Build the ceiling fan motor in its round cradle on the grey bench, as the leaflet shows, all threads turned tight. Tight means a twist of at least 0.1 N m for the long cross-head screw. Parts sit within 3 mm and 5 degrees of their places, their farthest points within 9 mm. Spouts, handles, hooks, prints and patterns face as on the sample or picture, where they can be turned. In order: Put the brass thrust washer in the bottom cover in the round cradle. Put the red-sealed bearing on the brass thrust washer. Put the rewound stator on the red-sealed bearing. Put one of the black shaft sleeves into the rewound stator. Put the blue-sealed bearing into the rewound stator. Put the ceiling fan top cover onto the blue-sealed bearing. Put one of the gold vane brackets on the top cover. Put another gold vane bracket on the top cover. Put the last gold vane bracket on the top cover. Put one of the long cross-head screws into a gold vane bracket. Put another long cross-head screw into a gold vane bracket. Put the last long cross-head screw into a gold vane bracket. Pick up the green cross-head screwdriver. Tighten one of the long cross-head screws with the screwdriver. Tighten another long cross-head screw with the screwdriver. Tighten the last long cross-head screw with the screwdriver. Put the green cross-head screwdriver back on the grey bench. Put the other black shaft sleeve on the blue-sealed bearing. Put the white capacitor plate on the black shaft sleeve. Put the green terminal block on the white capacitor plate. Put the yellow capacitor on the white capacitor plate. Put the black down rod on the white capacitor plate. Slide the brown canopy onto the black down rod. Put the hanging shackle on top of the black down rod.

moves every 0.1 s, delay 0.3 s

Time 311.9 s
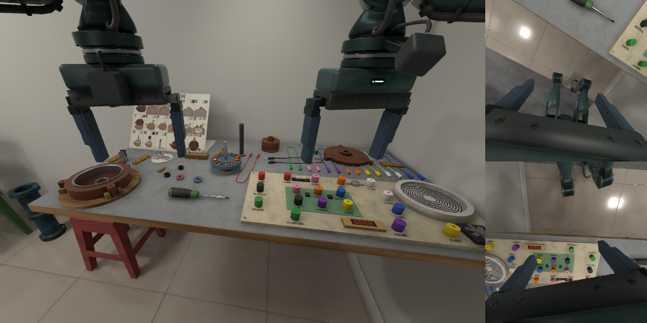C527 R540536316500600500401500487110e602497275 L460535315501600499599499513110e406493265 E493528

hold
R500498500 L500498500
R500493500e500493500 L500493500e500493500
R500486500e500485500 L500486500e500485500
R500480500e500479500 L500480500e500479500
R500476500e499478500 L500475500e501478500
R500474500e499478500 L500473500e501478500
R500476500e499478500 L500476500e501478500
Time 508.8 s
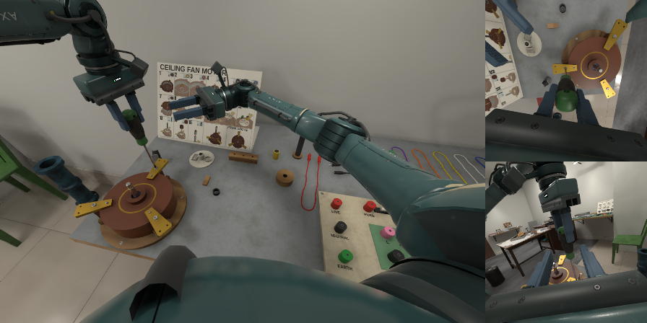C545 R453566357410499456456500590049e552565325 L430569345500600500442500418032e406509275 E482546

L499503502500563500500
L499503502500563500500
L500503502500563500500
L500503502500563499500e497506500
L500503502500563499500
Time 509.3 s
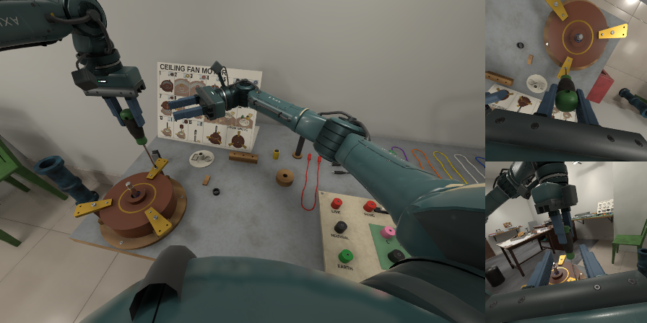C545 R453565357410499456456500590049e552564325 L430569346500600499401500516032e405513276 E482546

L500503501500562500500
L501503501500563500500
L501503501500563499500
L501503501500563499500
L501503500500563499500
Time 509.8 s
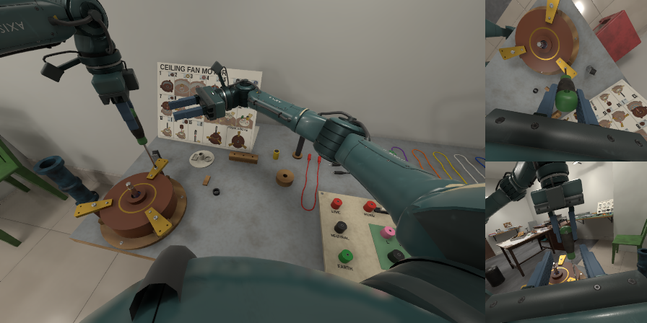C545 R453566357410499456456500590049e552564325 L430569346500600499483501598032e404517277 E482546

L501503500501563500500e497504500
L501502500500563499500
L501502500500563499500
L501501500500559500500
L501501500501538499500
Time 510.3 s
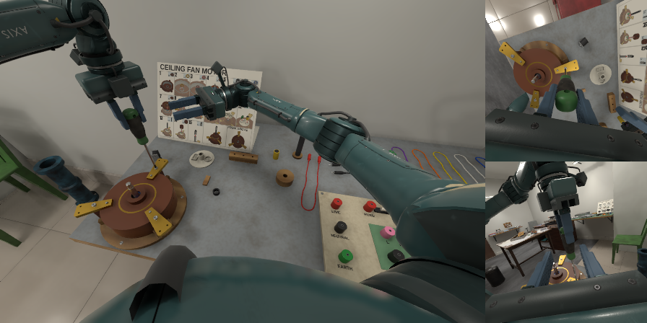C545 R453566357410499456456500590049e552565325 L431569346500600499581501559032e403520278 E482546

L500501500501515499500
hold
hold
L500499501500476499500
L500497502500451499500e502494499
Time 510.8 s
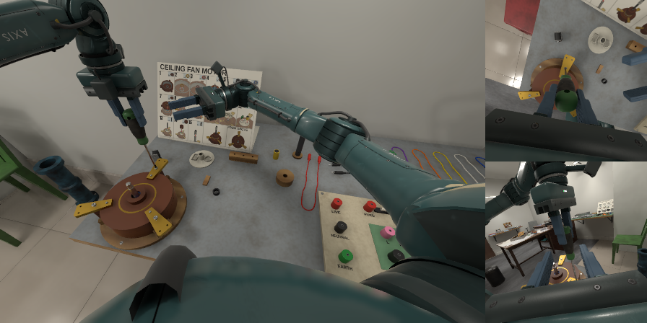C545 R453566357410499456456500590049e552564325 L431569346500600499600500495032e402521278 E482546

L500497502501439499500
L500498501501438500500
L499500500500438500500
L498500500500438500500
L499500500500438500500e502492498
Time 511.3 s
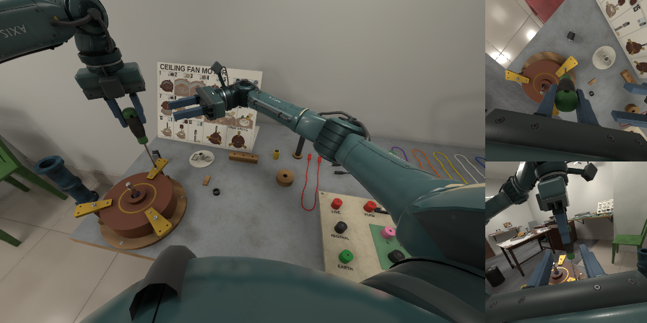C545 R453566357410499456456500590049e552564325 L431569346500600500581500558032e403519277 E482546

L499500500500438500500
L499500500500438499500
L499500499500438500500
L499500499501438500500
L500499499501438500500
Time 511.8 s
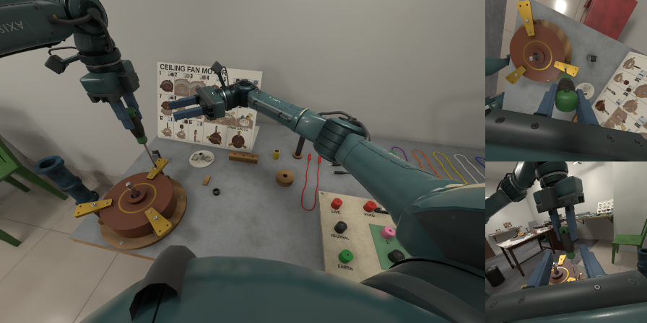C545 R453566357410499456456500590049e552564325 L430569346500600499494501600032e404517277 E482546

L499499499500439500500e502491497
L499500499500438500500
L500500499500438500500
L501500499500439500500
L501500499500439500500
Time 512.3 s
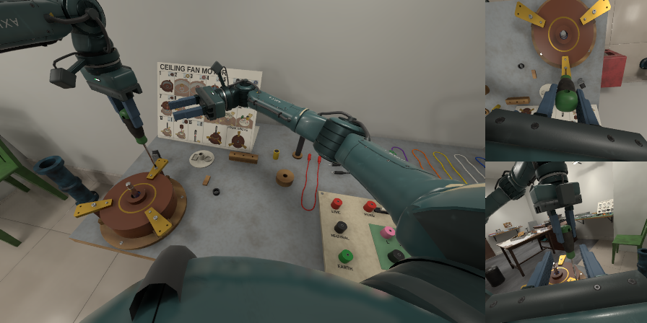C545 R453566357410499456456500590049e552564325 L430569346500600500407500538032e404514276 E482546

L501500499500438500500e505490497
L501499499500438500500
L501499499500438500500
L501500500500438500500
L501502500500438500500
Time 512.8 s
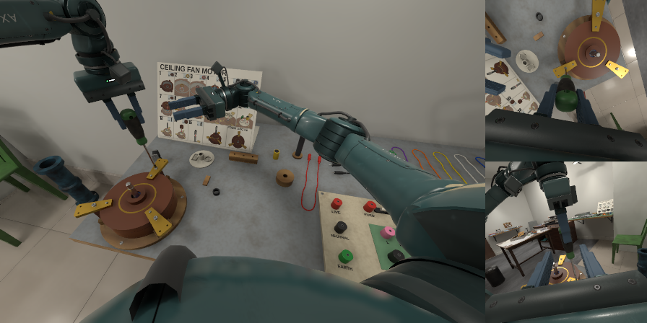C545 R453566357410499456456500590049e552564325 L430569345500600499426500433032e406510275 E482546

L501502501500438500500
L501502500500447500500e508491499
L501502500500489500500
L500503500500533500500
L499503500500557500500
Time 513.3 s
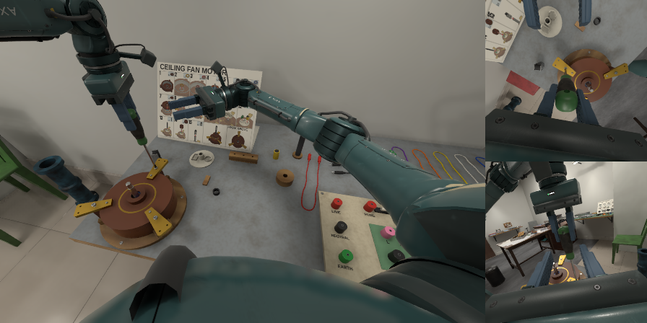C545 R453566357410499456456500590049e552564325 L431569345500600499529499404032e409505274 E482546

L498503500500562500500
L498503500500563500500
L498503500500563500500
L498503501500563500500e494508501
L499503501500563500500
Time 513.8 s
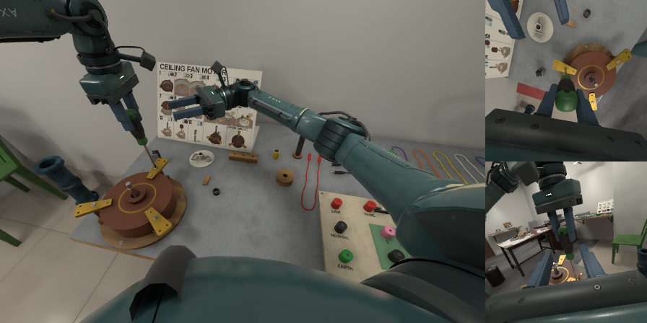C545 R453565357410499456456500590049e552564325 L431569345500600500484500401032e408507275 E482546

L499503502500563500500
L499503502500563500500
L499503502500563500500
L499503502500563500500
L499503502500563499500e497507501
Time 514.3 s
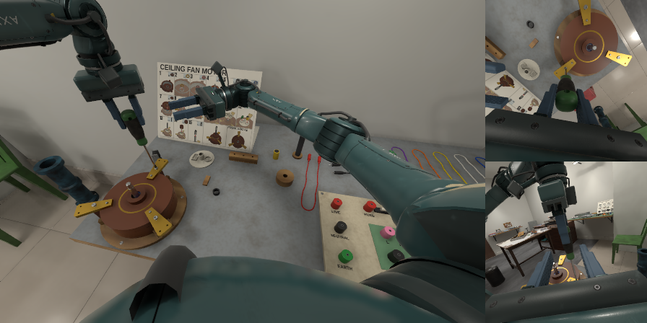C545 R453566357410499456456500590049e552564325 L430570345500600499404500472032e405511275 E482546

L499503502500563499500
L500503501500563500500
L501503501500563500500
L501503501500563500500
L501503501500563499500
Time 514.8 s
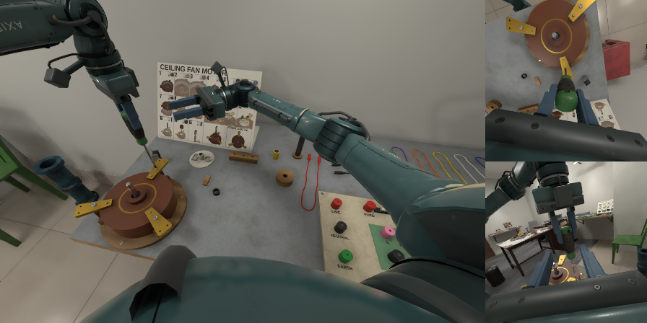C545 R453566357410499456456500590049e552565325 L430570346500600499433501574032e404515277 E482546

L500503501500563499500e498505500
L501503501500563499500
L501503500500563500500
L501503500500563500500
L501502500500563499500
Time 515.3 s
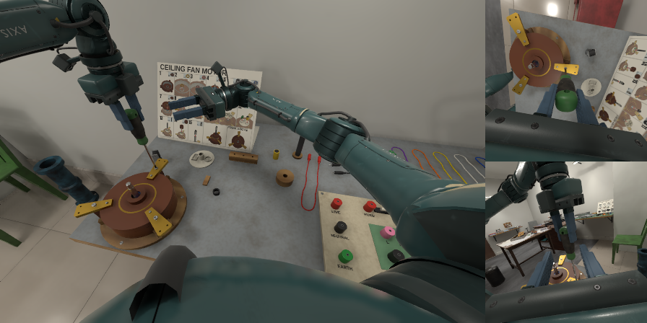C545 R453566357410499456456500590049e552564325 L431570346500600499538501593032e403518277 E482546

L500501500500559499500
L500501500500538499500
L500501500500515499500
hold
hold
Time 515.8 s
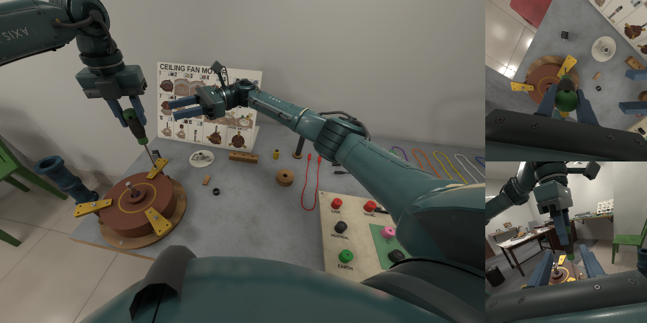C545 R453565357410499456456500590049e552564325 L431569346500600499600500508032e403521278 E482546

L500499501501476499500
L500497501501451499500e501493500
L500497501500439499500
L500498501500438500500
L499500501500438500500
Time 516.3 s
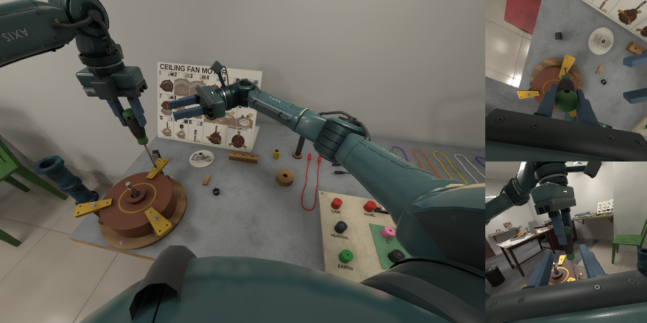C545 R453565357410499456456500590049e552564325 L431569346500600499600500508032e402521278 E482546

L499500501500439500500
L499499500501439500500e501492498
L499500500501438500500
L499500499500438500500
L498500499500438499500
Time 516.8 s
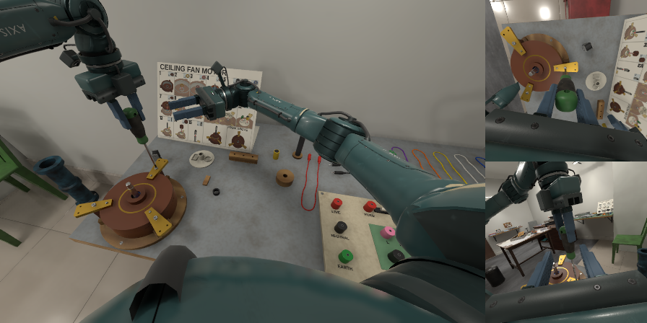C545 R453566357410499456456500590049e552564325 L431569346500600499537501593032e403519277 E482546

L499500499500439500500
L499500499500438500500e502491497
L500500499500438500500
L500499499500439500500
L500500499500438500500
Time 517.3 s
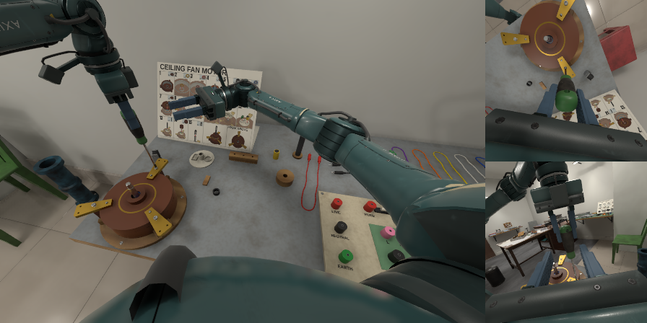C545 R453566357410499456456500590049e552564325 L430569346500600500433500574032e404515276 E482546

L500500499500438500500
L501500499500438500500
L501499499500438500500e505489498
L501499499500438500500
L501500499500438500500
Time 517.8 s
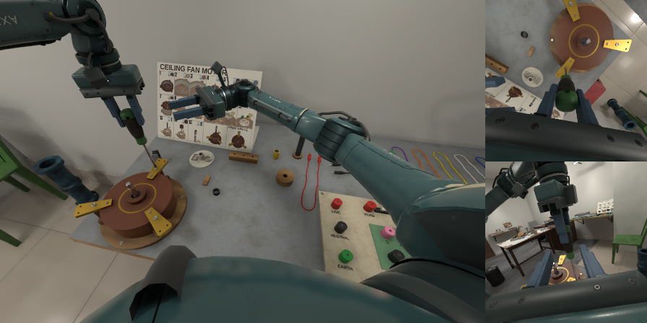C545 R453566357410499456456500590049e552564325 L430569345500600499408500461032e405511275 E482546

L501501500500438500500
L501501501500439500500
L501501500500438500500
L501502500500446500500e508491499
L500503500500488500500
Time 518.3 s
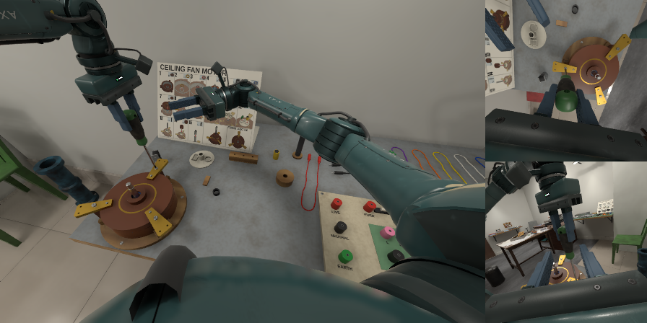C545 R453566357410499456456500590049e552565325 L431569345500600499495499400032e408507275 E482546

L500503500500533500500
L499503500500557500500
L498503500500562500500
L498503500500563500500
L498503500500563500500
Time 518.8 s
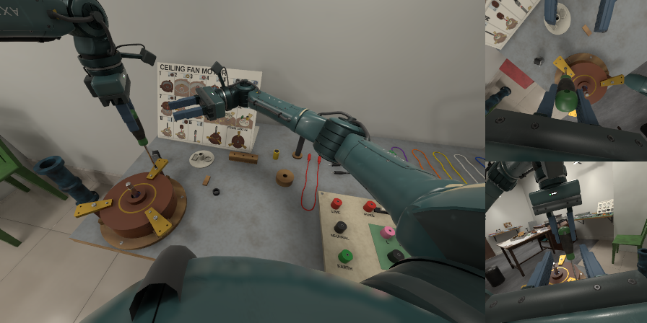C545 R453566357410499456456500590049e552565325 L431570345500600500527500404032e409505275 E482546

L498503501500563500500
L499503501500564500500e496508501
L499503501500563500500
L499503501500563500500
L499503502500563500500
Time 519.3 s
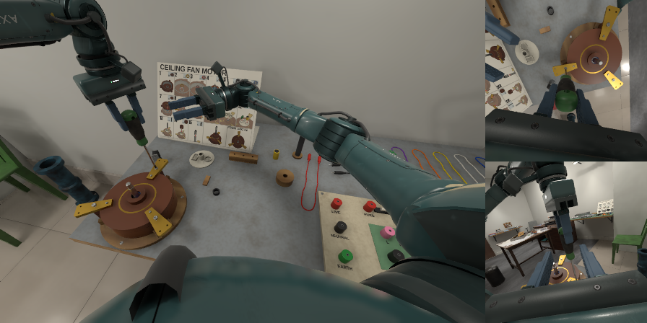C545 R453566357410499456456500590049e552565325 L430570345500600499419500442032e405511275 E482546

L499503502500564500500
L499503502500563500500
L500503502500562499500e497506500
L500503502500563499500
L501503502500563500500
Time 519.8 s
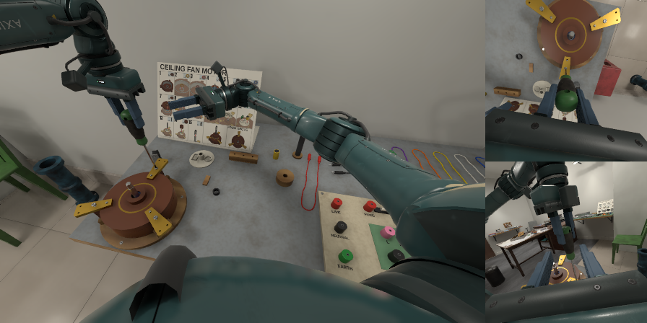C545 R453566357410499456456500590049e552564325 L430570346500600499408500538032e404514276 E482546

L501503501501563500500
L501503501501563499500
L501503501500563499500
L501503501500563500500
L501503500500563500500e498504500
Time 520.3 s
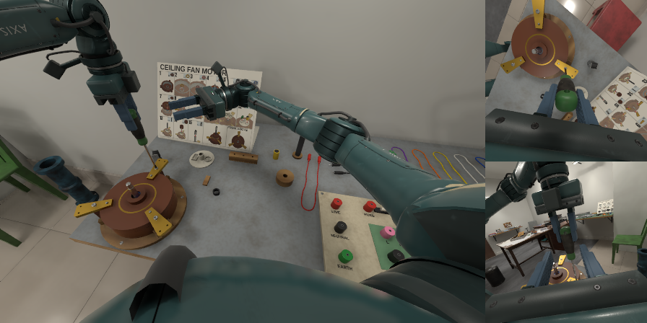C545 R453566357410499456456500590049e552565325 L430570346499600499494501600032e404517277 E482546

L501502500500563499500
L501502500500563499500
L501501500500559499500
L500501500500538499500
L500501500500515499500
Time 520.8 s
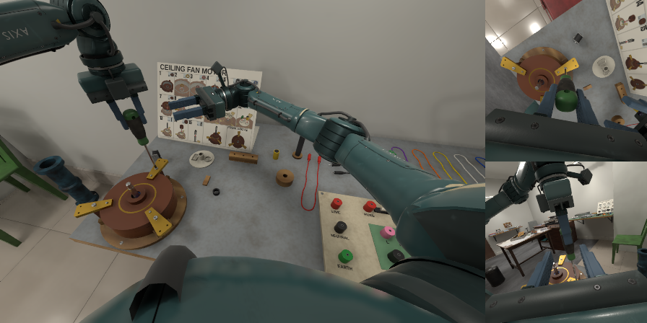C545 R453566357410499456456500590049e552565325 L431570346499600499587501549032e403520278 E482546

hold
hold
L500499501501476499500
L500497501501451499500
L500497501500439499500e502492499
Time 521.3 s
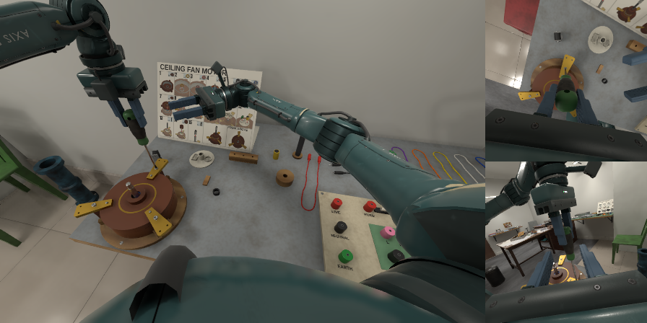C545 R453566357410499456456500590049e552564325 L431570346500600499600500495032e402521278 E482546

L500498501500438499500
L499500501500438500500
L498500501500438500500
L499499500500438500500
L499499500501438500500
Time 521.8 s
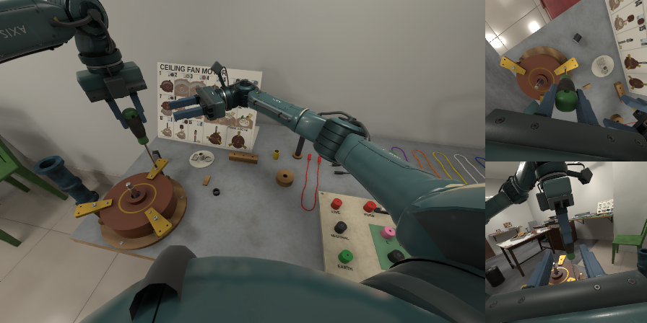C545 R453566357410499456456500590049e552564325 L431569346501600499574500567032e403519277 E482546

L499500499500439500500e501492497
L499500499500438500500
L499500499500438500500
L499500499500438500500
L499500499500438500500
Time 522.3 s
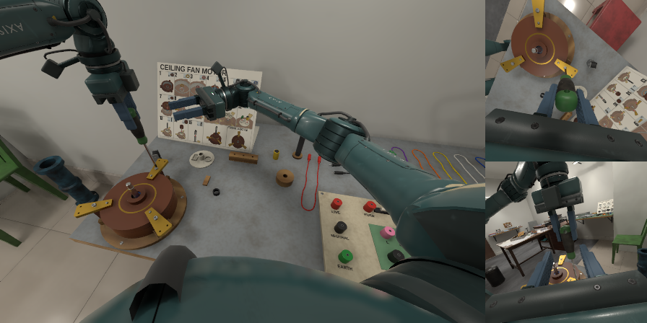C545 R453566357410499456456500590049e552565325 L430569346500600500472501596032e403517277 E482546

L500499499500438500500e503491498
L501500499500439500500
L501500499500438500500
L500500499500438500500
L501500499500438500500
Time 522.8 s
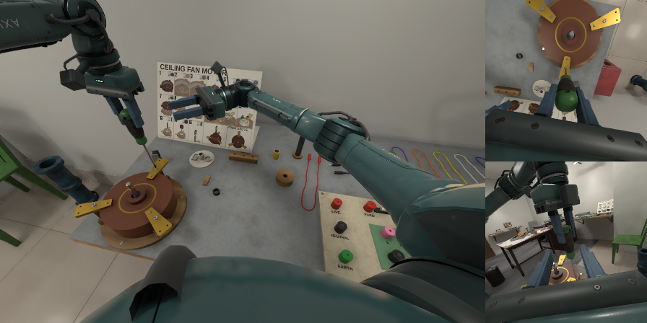C545 R453566357410499456456500590049e552564325 L430569346500600499400500505032e405512276 E482546

L501500499500438500500e505490498
L501499499500438500500
L501500500500439500500
L501501500500439500500
L501502500500439500500
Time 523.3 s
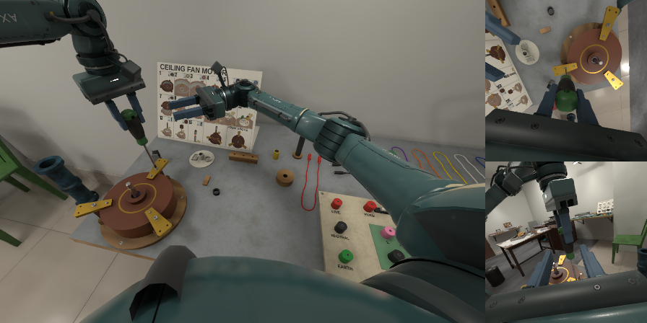C545 R453566357410499456456500590049e552564325 L430569345500600499443500418032e406509275 E482546

L501502500500446500500e508491499
L501502500500486500500
L500503500500531500500
L499503500500555500500
L498503500500559500500
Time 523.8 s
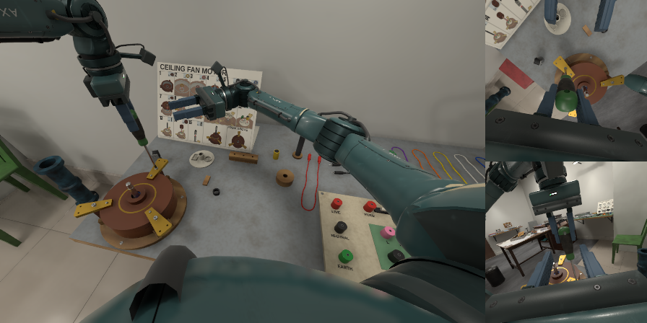C545 R453566357410499456456500590049e552564325 L431570345500600500545500410032e409505274 E482546

L498503500500560500500
L498503501500561500500
L498503501500561500500
L499503501500561500500e496507501
L499503501500560500500
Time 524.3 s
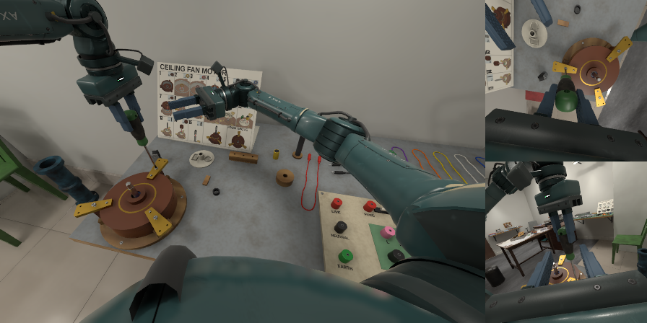C545 R453566357410499456456500590049e552564325 L431570345500600500466500406032e407508275 E482546

L499503501500560500500
L499503502500560500500
L499503502500561500500
L499503502500560500500
L499503502500560500500
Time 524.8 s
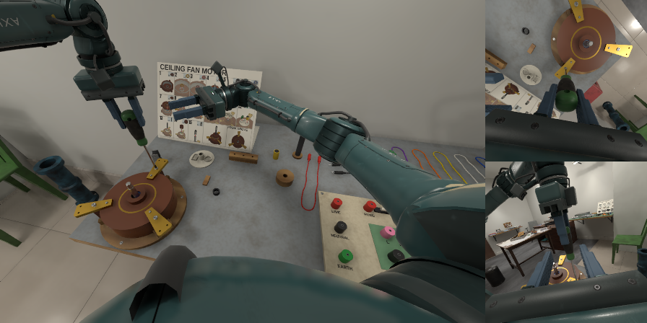C545 R453566357410499456456500590049e552564325 L430570345500600499401500486032e405512276 E482546

L500503502500560499500e498506501
L500503502500560499500
L501503501501561500500
L501503501501557500500
L500503501500537499500
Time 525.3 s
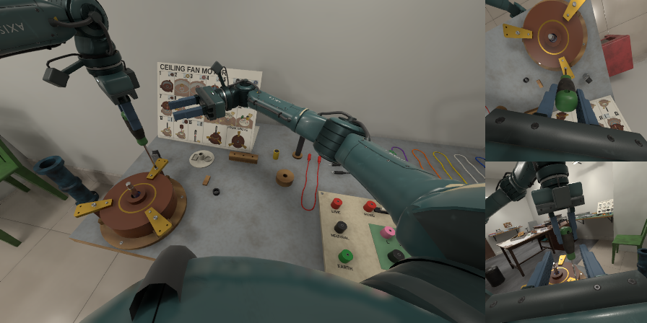C545 R453566357410499456456500590049e552564325 L430570346500600499440501580032e404516277 E482546

L500503502500515499500
L500503501
hold
L500503501501504499500
L501503501501522500500
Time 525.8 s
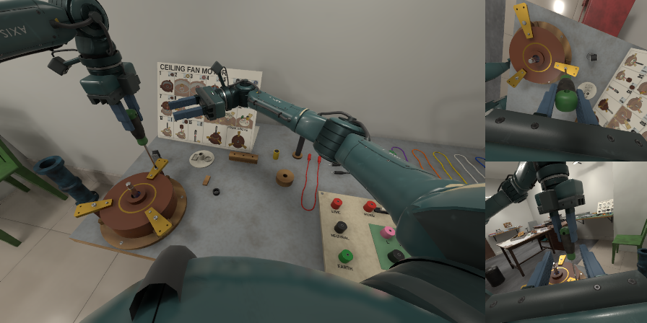C545 R453566357410499456456500590049e552564325 L430570346500600499511501599032e403518277 E482546

L501503501501542500500
L501503501500553499500
L501503501500551499500e498503499
L501503500501534499500
L501503500501515500500
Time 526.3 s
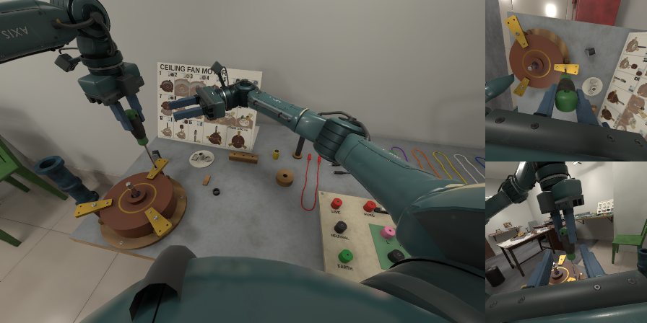C545 R453566357410499456456500590049e552564325 L431570346499600499540501592032e403519277 E482546

hold
hold
L500500501500500499500
L499496499500498500500
L496491495500496500500
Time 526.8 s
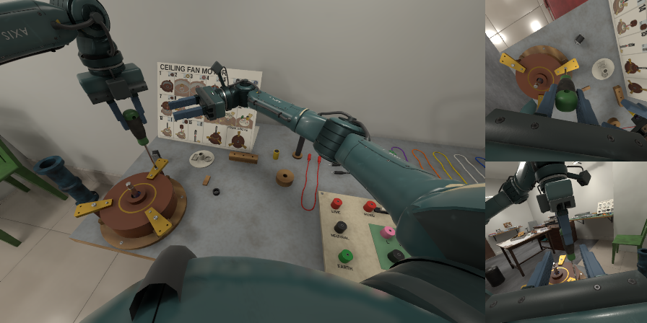C545 R453566357410499456456500590049e552564325 L431570346499600500577501563032e403519277 E482546

L490487489501494500500
L481490478500489500500
L473495469500484500500
L469498465500482499500
L468499464500482499500
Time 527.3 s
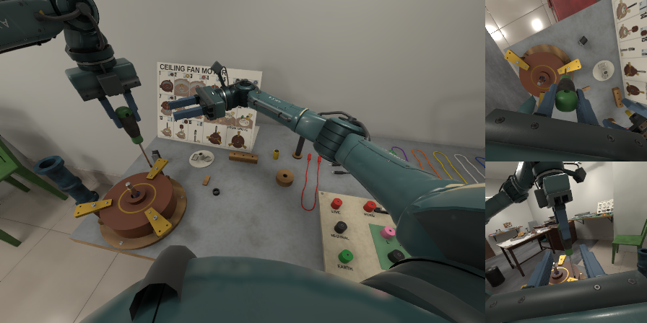C545 R453566357410499456456500590049e552564325 L428566343499600500573500569032e401518275 E482546

L468500464499481500500
L469500464499481500500
L470501466499482500500e478501464
L473501469500484500500e482501467
L480501477500488500500
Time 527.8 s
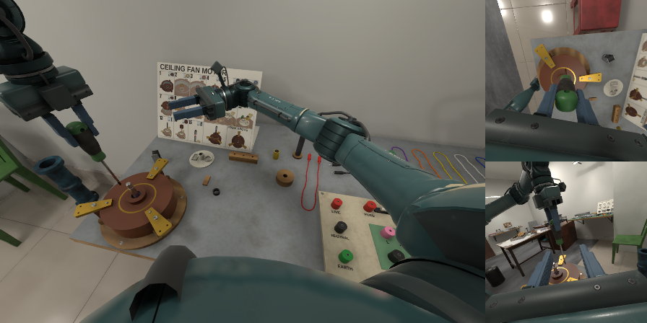C545 R453566357410499456456500590049e552564325 L411566322500600500543500590032e381518254 E482546

L487501486500489500500
L494500494499474500500
L499500498500456500500
L500500500500446500500e502494500
L500500500500444500500
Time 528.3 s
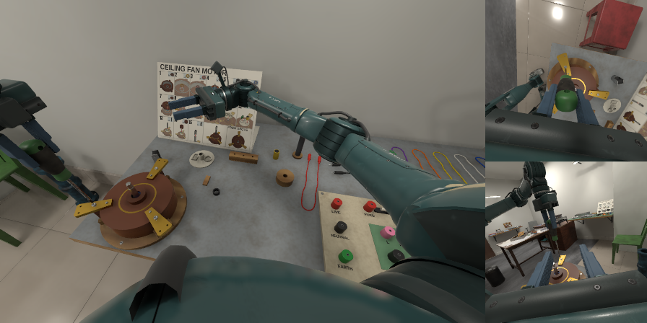C545 R453566357410499456456500590049e552564325 L401566312500600500512500599032e375519242 E482546

L500499501500444500500
L500500500500444500500
L500499500501444500500e502493498
L500499500501444500500
L500500500500444500500
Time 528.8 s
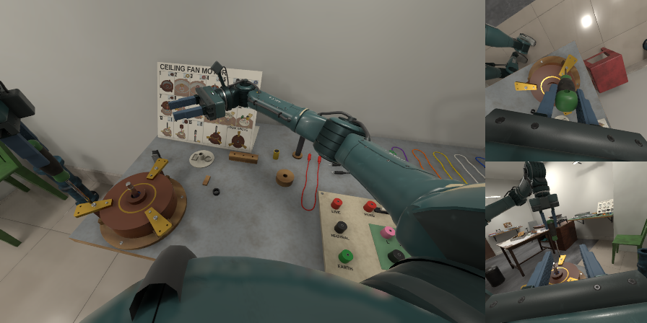C545 R453566357410499456456500590049e552564325 L401566312500600499430501571032e376517242 E482546

L500500500500443500500
L500500500500443500500e502493499
L500500500500443500500
L500499500500443500500
L500500500500444500500e503492498
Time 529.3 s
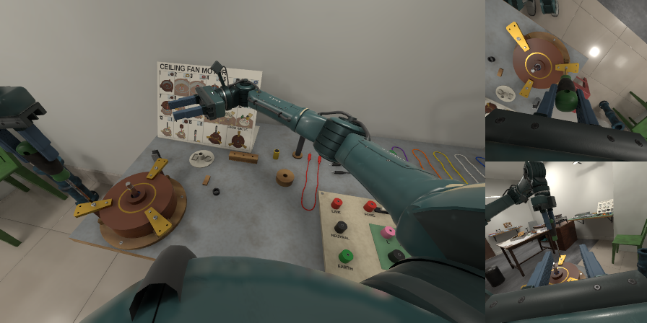C545 R453565357410499456456500590049e552564325 L401566312500600499403500477032e376514242 E482546

L500500500501444500500
L501500500500444500500
L500499500500444500500
L500500500500443500500
L500499500500443500500e504490498
